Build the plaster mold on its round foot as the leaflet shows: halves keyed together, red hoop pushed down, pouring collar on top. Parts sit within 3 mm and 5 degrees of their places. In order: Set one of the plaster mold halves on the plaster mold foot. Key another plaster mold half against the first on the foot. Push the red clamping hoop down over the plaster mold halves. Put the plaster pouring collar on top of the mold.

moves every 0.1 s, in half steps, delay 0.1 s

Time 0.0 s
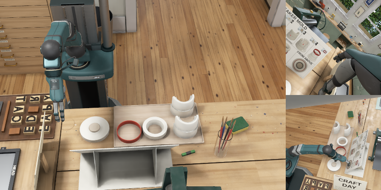C548 R420768474500600500506500400096t515488623i521606624m504606625e410756582

hold
R500498500
R500490500e500490500
R500482500e500478500
R500472500e500470503
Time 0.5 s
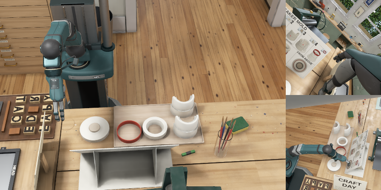C548 R421766474500600500506500400096t515488623i521606624m504606625e410755581

R500464500e500464500
R500456500e500462497
R500448500e501464492
R500450500e500462494
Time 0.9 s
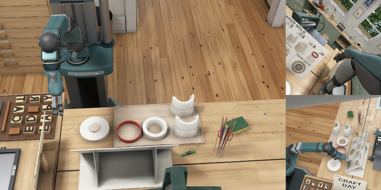C548 R421757474500600500506500400096t515488623i521606624m504606625e410747581

R500456500e500460497
R498458501e500460500
R500460500e498460501
R500460500e500460500
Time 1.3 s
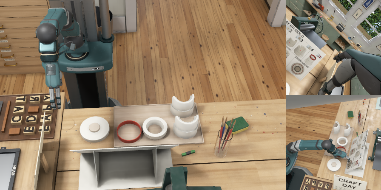C548 R420747474500600500506500400096t515488623i521606624m504606625e410739580

R500462500e498458501
R500460500e500460500
R500460500e500460500
R500460500e500460500
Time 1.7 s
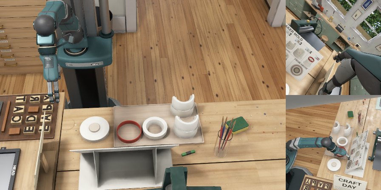C548 R421738474500600500506500400096t515488623i521606624m504606625e410730580

R500460500e500460500
R500462500e498458501
R500460500e500458500
R498458501e500458500
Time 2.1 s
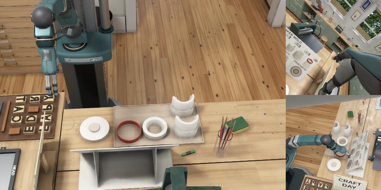C548 R421730474500600500506500400096t515488623i521606624m504606625e410721580

R498458501e500460500
R500460500e500462500
R500462500e500462500
R500462500e500462500
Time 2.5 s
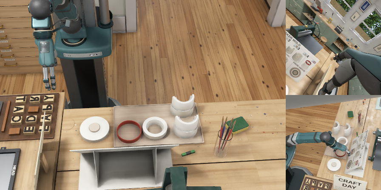C548 R421721474500600500506500400096t515488623i521606624m504606625e410712580

R499462498e500460500
R499462498e500458500
R500460500e500458503
R501460502e500458503
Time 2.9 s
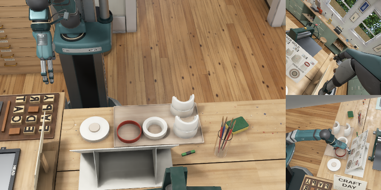C548 R420712474500600500506500400096t515488623i521606624m504606625e410703580

R500466500e500456506
R500476500e499458508
R500486500e500474506
hold
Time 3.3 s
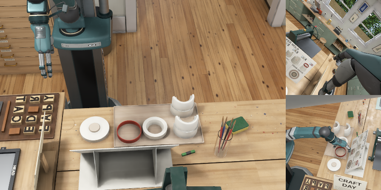C548 R420706474500600500506500400096t515488623i521606624m504606625e410694582

hold
hold
hold
R514500504500498500500t500506501i500494501m500493500
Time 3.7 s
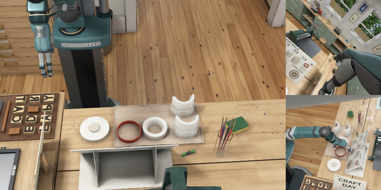C548 R421705474500600500506500400096t515488623i521606624m504606625e410693582

R534504506500496497500t500512501i500488501m500488500
R563512510502496496500i500486501m500488500
R587524513504494492500t500513500i500488500m500488500
R601542515505496491500t500512500i500489500m500488500
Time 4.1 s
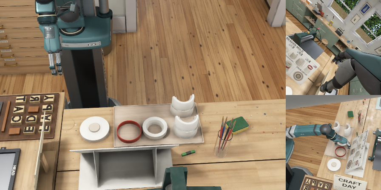C548 R431707475503600501509501400079t515499624i521592626m504595625e412692583

R605556516504496489500t500513500i500489500m500488500
R605566516505498488500t500506500i500490500m500489500
R602572516508502488500t500510500i500495500m500498500
R598578514508504488500t500503500i500497500m500496500
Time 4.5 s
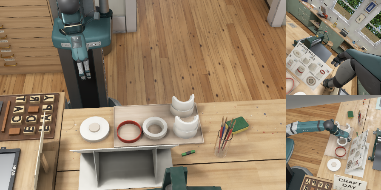C548 R453721479511599506511505401054t515511624i521580626m504581625e418690587

R595582514508506488500t500503500
R592584517508506488500t501509499i500491499m500494499
R591584515510508487500t501522496i500484497m500491498
R590586514510510487500t500499500i500501500m500499500
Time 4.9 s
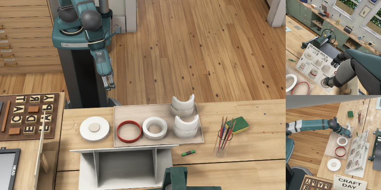C548 R474739482520597512507511401041t516519624i521574625m504577625e424692587

R588590515510510487500m500503501
R587590513511510488500
R587588513511510488500
R587590513509510489500
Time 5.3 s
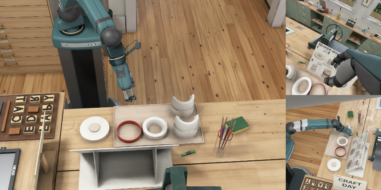C548 R493759485530594518501518402046t515517624i521577625m504578625e431696583

R585590515509510489500
R585588515511512491500
R587588513511510491500
R590586514509510492500
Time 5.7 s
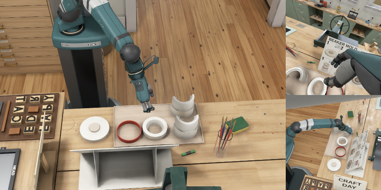C548 R512778488538590523494527404047t515516624i521577625m504578625e441705577

R591584515509508492500
R592582517508506494500
R594578515508506494500
R592568514506504495500
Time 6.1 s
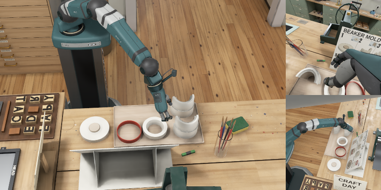C548 R533797491543586527490534406047t515516624i521577625m504578625e453720572

R584556513505502496500
R561536511
R539520506500500497500
R518508503
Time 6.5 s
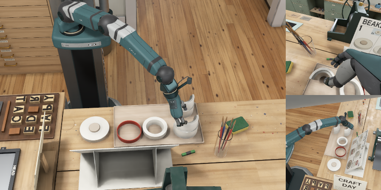C548 R549808494545584530490538408047t515516624i521577625m504578625e464740570

hold
hold
hold
hold
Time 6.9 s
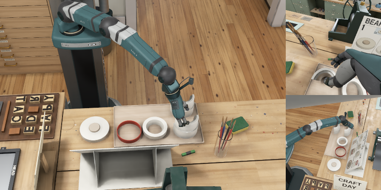C548 R550808494546584529490538408047t515516624i521577625m504578625e465743570

R503510497
R503522495499500498500
R504540492
R502556493499500498500
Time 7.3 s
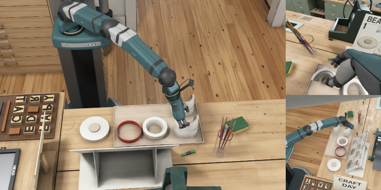C548 R551812493546584529491537408047t515516624i521577625m504578625e465745569

R502560496
R502552499499500498500
R500540500
R499526498
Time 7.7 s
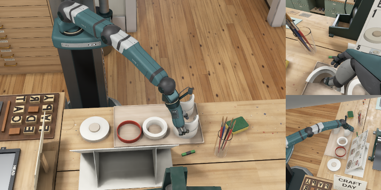C548 R552824493547584528491537407047t515516624i521577625m504578625e466753568

R499514498
hold
hold
hold
Rt500513500i500488500m500488500
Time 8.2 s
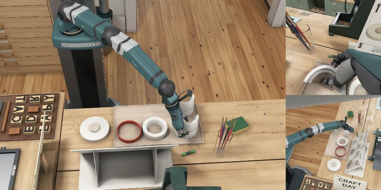C548 R551827492547584528491536407047t515516624i521577625m504578625e466756568

hold
Rt500513500i500487500m500487500
Rt500511500i500487500m500487500
Rt500510500i500494500m500494500
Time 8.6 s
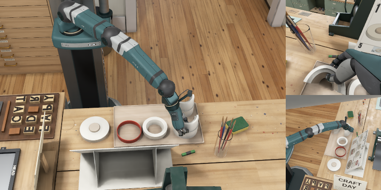C548 R551827492547584528491536407022t515528624i521565626m504565626e466755568

Rt500497500i500496500m500500499
Rt501510496i499494497m500495497
Rt502520493i499487495m500491496
Rt503528489i499482493m500489496
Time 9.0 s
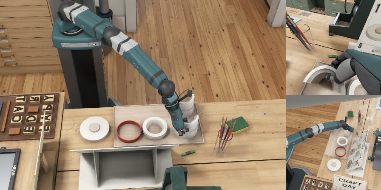C548 R551827492547584528491536407018t515529624i521561626m504563626e466755568

Ri499483493
Rt503528490m501489496
hold
hold
hold
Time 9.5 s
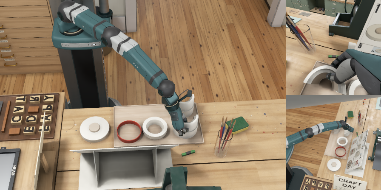C548 R551827492547584528491536407017t515530624i520560625m504563626e466755568

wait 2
R501500504
hold
R501500504
hold
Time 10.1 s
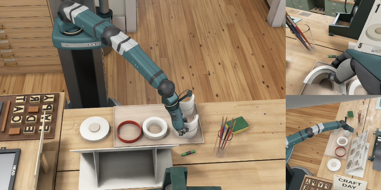C548 R551827492547584528491536407017t515530624i520560625m504563626e466755568

hold
R501484502
R498466501501500502500
R483438501498490507500
R460426505497476515500
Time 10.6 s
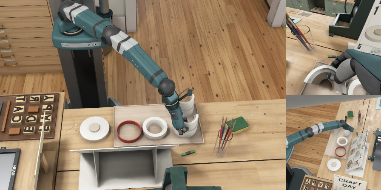C548 R551824492546584528491536407016t514531624i520560625m504563626e466753568

R438436510496462524500
R426458518498452528500
R427472519499446530500
R429478518502442530500
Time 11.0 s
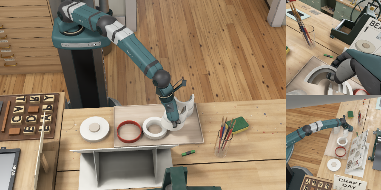C548 R538812494524590535510534406016t514531624i520560625m504563626e461738568

R434484518503442529500
R439486517503442526500
R440486516505440525500
R442490518508440522500
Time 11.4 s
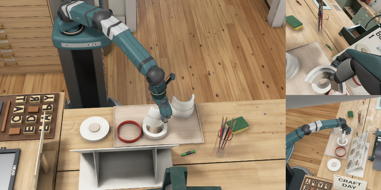C548 R522809498488592538541540418016t514531624i520560625m504563626e458732568

R444492518510440521500
R446492517511440519500
R444494518513438518500
R444496518513438515500
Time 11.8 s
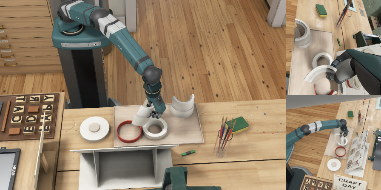C548 R509807502458585531566552445016t515531624i520561625m504563626e455730567

R444498518514440514500
R444496518517440511500
R443498519518438509500
R441498520519440507500
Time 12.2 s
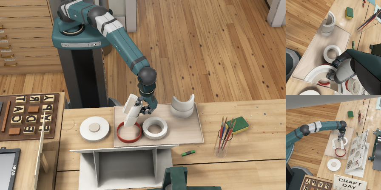C548 R496806505439578515577563485016t515531624i520561625m504563626e453727567

R440498519521440506500t504526490i500482493m500489495
R440500519524440504500
R439500520524442501500
R434502521524442498500
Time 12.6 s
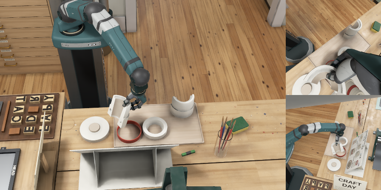C548 R482806508434575497571564530016t515531624i521560625m504563626e449722568

R430504522527442495500
R427506522529444494500
R423508523530446493500
R417510525532448489500
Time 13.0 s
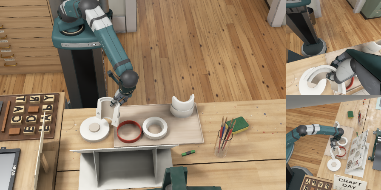C548 R467808512441579484551552568016t515531624i521560625m504562626e444716568

R411518525531454484500
R414524522528460484500
R436522517521474488500
R462514511512486493500
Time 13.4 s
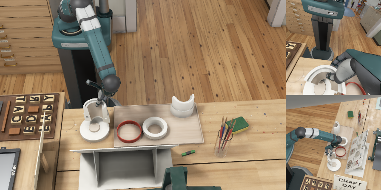C548 R448812517457589484526530592016t515531624i521560625m504562626e435713567

R485506507507494496500
hold
R501498502500500500500
hold
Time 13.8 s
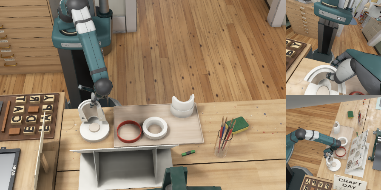C548 R442815518461591487521523595016t515531624i521560625m504562626e433713566

R501498502497500500500
R497506503493498495500
R493516501489494491500
R493518498491494492500
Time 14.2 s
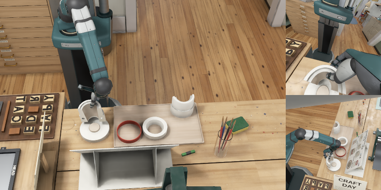C548 R442816518462591485520524595016t515531624i521560625m504562626e432712566

R496518495493496495500
R505514496
R512510498497498500500
R514506498500496500500
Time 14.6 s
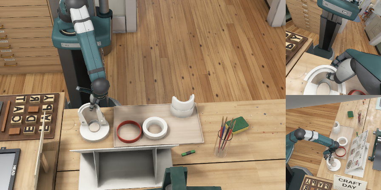C548 R442820517467592479519528594016t515531624i521560625m504562626e431711566

R513506500500496500500
hold
hold
R500498500
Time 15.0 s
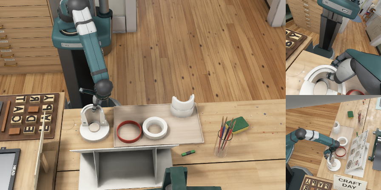C548 R444822517467592478517528594015t515531624i521560625m504562625e433713566

hold
hold
R498494501
R497492500
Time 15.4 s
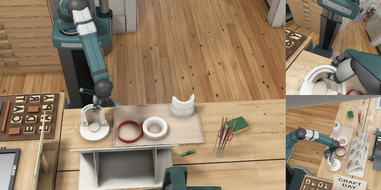C548 R444822517467592478517528594015t515531624i521560625m504562625e433713566

R497494497500496497500
R498496491502492496500
R499498490
R501500492
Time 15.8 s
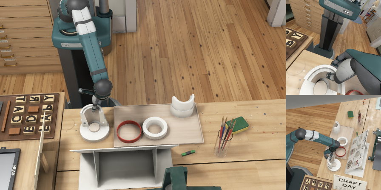C548 R444821516469593478514527595015t516531624i521560625m504562625e433713566

hold
R500500500
R500500500
hold
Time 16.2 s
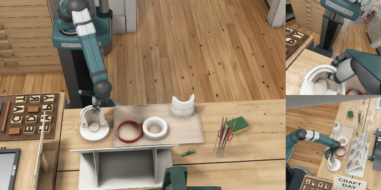C548 R444821515470593478514527595015t516531624i521560625m504562625e433714565

Rm500491496
hold
R500500500t502520493i499487495m500493497
R500502500t501507498i500495498m500498499
Rt500499500i500501500m500501500
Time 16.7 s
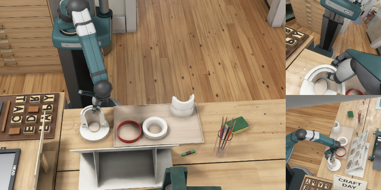C548 R444822515470593478514527595015t516531624i521560625m504562625e433714565

R497502500t500497500i500503500m500503500
R497500500t500496500i500505500m500505500
Rt500485500i500518500m501517500
Ri500516500m501514500
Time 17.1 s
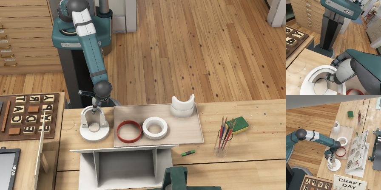C548 R444822515470593478514527595022t515528624i521563625m504565625e433714565

Rt500491500i500511500m500509500
Ri500502500
hold
R499500498
hold
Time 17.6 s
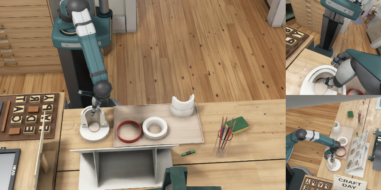C548 R444822515470593478514527595047t515516624i521578626m504578625e433714565

hold
hold
R500484500
R503466500
R513444503497504503500
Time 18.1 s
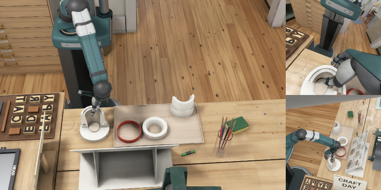C548 R444821514470593478514527595047t515516624i521578626m504578625e432713565

R532430504492512506500
R572446508485528513500
R604470509477542519500
R613488510474552519500
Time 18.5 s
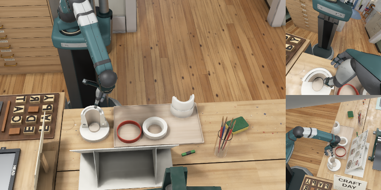C548 R452808515462589475523535591047t515516624i521578626m504578625e435709571

R604494506472558516500
R592496504473562512500
R582498502474564509500
R578500500475564505500
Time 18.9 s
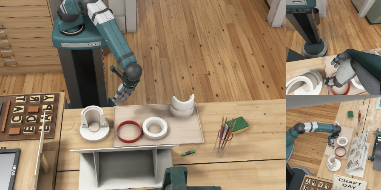C548 R475805517441578480551555566047t515516624i521578626m504578625e447713573

R574500501477564504500
R571500501478566502500
R568502500480566498500
R567502499482566497500
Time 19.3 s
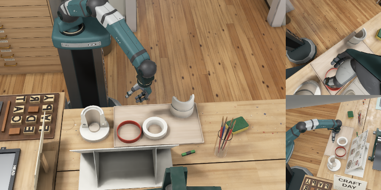C548 R492805519432574499571566524047t515516624i521578626m504578625e453719574

R567500499483566496500
R565502500485566494500
R564502499486568493500
R565502500488568492500
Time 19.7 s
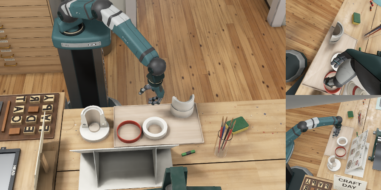C548 R507805520439576523573565478047t515516624i521578626m504578625e458723574

R567502502488566489500
R569502505490566488500
R572502505491566486500
R578506505493566485500
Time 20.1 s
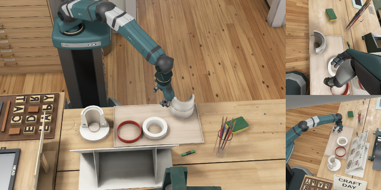C548 R523806521462582542556557439047t515516624i521578626m504578625e462727575

R583508506496566483500
R586508506497562484500
R583510509500552484500
R563510507500536487500
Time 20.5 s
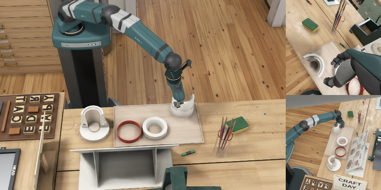C548 R542807523495586550525550417047t515516624i521578626m504578625e468734577

R542508507499522493500
R520502502499510496500
hold
hold
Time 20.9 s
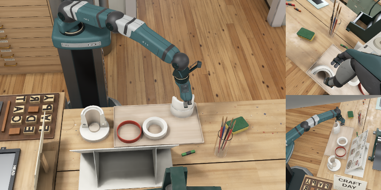C548 R553809524510586550512549414047t515516624i521578626m504578625e471741578

hold
R500510500
R500524500501500502500
R500542500
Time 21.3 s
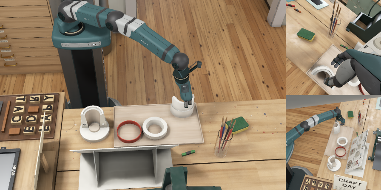C548 R553810524510586550513548413047t515516624i521578626m504578625e471741578

R500556500
R500558500
R500552500
R500538500
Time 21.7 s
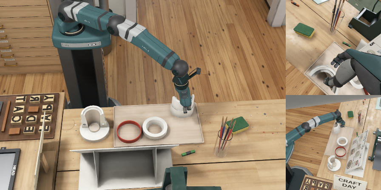C548 R553821524509586550512549414047t515516624i521578626m504578625e473747577

R500526500
R500512500
R499504498
hold
